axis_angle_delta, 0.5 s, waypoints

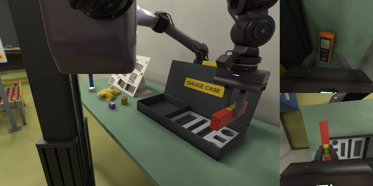R 407 -98 1032, 0 0 -100, -55 83 0, 21. L 517 345 883, -9 -35 -93, 87 43 -24, 72. Base. Camera 127 -467 1229, 5 93 -36, 100 -5 1

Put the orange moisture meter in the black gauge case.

right position: 0.0 0.0 0.0; gripper: 0.0
left position: -0.1 -0.3 -3.3; rotation: 0.94 -0.28 -0.19 2.5; gripper: 5.7
base: 0.0 0.0 0.0
